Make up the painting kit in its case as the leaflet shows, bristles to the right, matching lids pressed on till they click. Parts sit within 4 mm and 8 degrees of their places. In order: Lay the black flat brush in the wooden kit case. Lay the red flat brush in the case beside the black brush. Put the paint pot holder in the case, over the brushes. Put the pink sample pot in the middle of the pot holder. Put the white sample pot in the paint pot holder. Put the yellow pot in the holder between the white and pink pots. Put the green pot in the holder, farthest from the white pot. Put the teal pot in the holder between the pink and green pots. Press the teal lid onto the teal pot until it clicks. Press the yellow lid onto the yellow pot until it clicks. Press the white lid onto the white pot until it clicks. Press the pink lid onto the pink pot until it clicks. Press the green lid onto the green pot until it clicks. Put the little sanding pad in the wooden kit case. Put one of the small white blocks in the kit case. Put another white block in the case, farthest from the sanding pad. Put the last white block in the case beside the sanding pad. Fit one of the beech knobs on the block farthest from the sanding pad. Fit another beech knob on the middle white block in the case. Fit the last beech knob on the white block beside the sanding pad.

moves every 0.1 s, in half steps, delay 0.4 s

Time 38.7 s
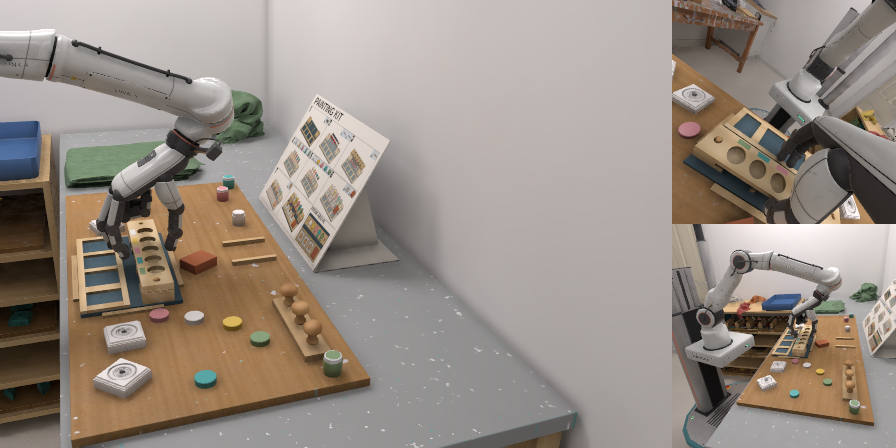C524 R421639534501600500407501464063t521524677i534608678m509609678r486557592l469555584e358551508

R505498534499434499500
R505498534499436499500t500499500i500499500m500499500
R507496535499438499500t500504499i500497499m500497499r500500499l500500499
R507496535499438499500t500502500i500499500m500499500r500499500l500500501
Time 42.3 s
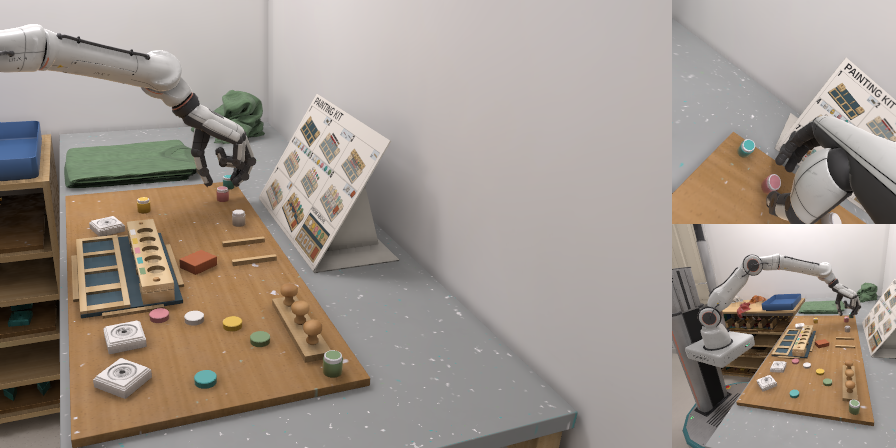C524 R442641627500600500594500535044t522534676i534599678m509600678r486557594l469556585e346557534

R497512497
R499506499
hold
hold
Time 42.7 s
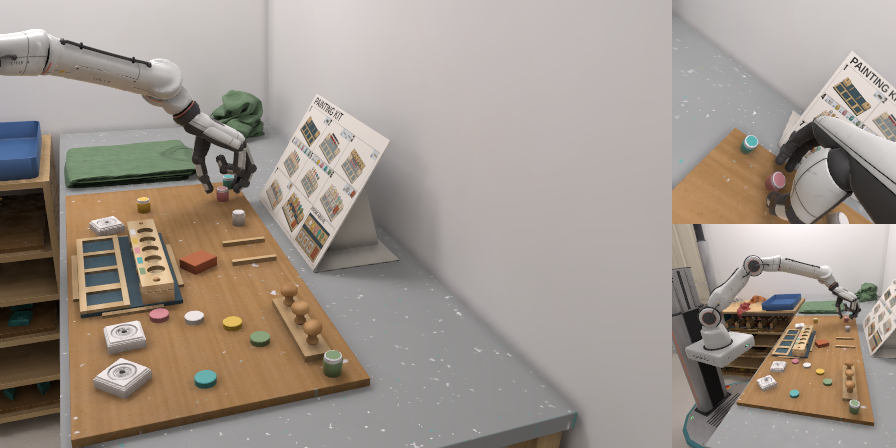C524 R442646627500600500594500535044t522534676i534599678m509600678r486557594l469556585e347558534

Rt500503500i500498500m500497500
Rt500505500i500496500m500495500
Ri500496500m500495500
Rt500504500i500496500m500495500
Rt500503500i500496500m500495500
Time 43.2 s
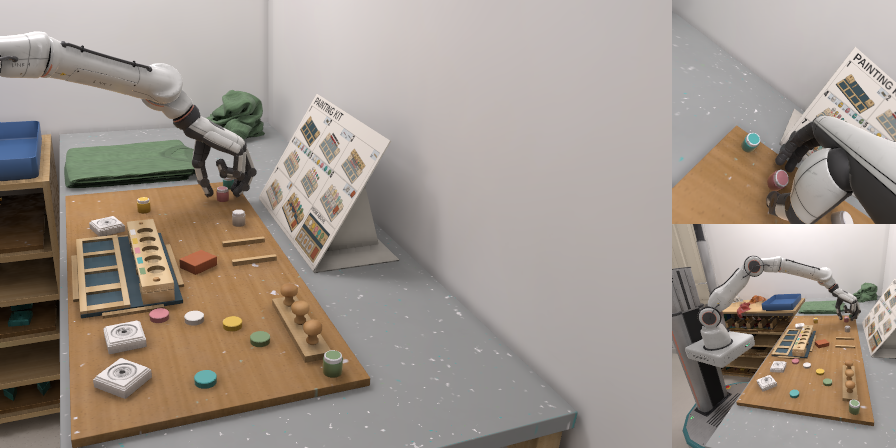C524 R442648627500600500594500535043t522534676i534599678m509599678r486557594l469556585e347559534

Rt500503500i500496500m500495500
Rt500503500i500496500m500495500
Rt499503500i500496500m500495500
Rt499503500i500496500m500495500
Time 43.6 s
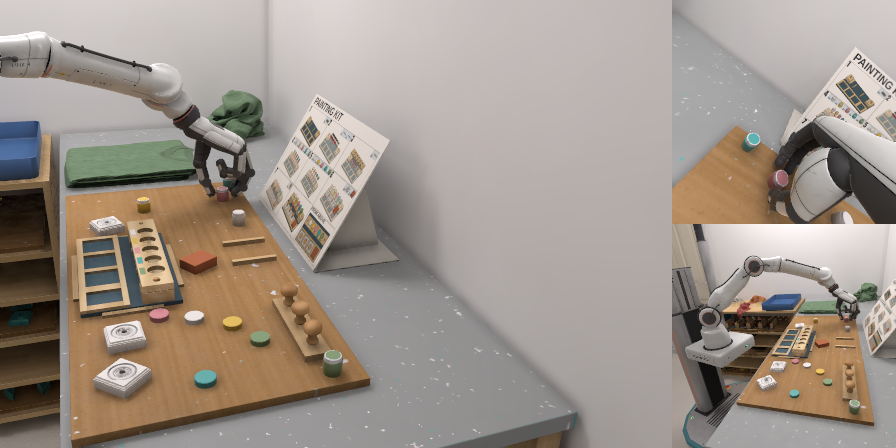C524 R442648627500600500594500535032t522540676i534594678m509592678r486557594l469556585e347559534

Rt500499500i500496500m500499499
Ri500495500m500500499
Rt500499500i500495500
Rt500503500i499500500m500499500
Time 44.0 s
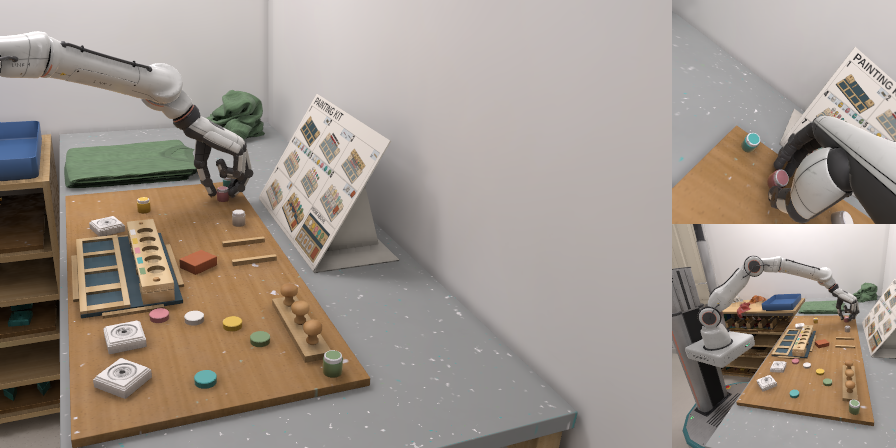C524 R442648627500600500594500535024t521542677i534588678m509587679r486557594l469556585e347559534

Rt500508498i499500499m500497499r500501498l501500498
Rt501511498i499499499m500496499r500500496l501501496
Rt501508498r500500496
Rt500506499i500496499r500500496l501501496
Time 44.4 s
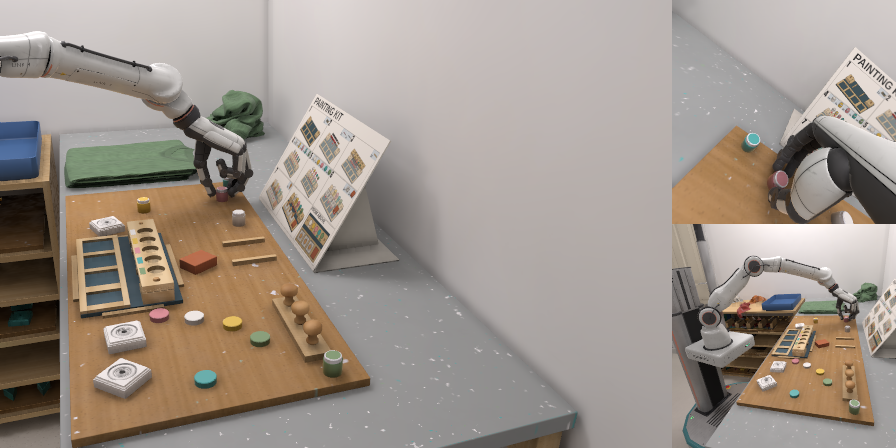C524 R442648627500600500594500535025t521540677i534585678m509587678r486557594l469556585e347559534

Rr500500496l501501497
Rr500500496l501501497
Rr499501496l500501497
Rr499501496l500500497
